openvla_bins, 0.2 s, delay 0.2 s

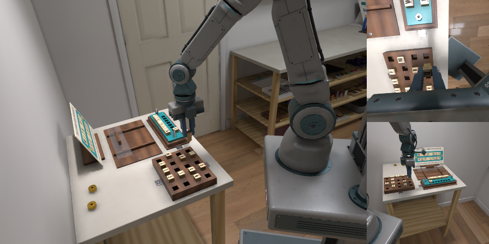R 18 35 917, 9 86 50, 91 -27 31, 18. Base. Camera 615, -8 -86 -51

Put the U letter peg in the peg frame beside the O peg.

114 111 158 128 128 128 0 128 128 128
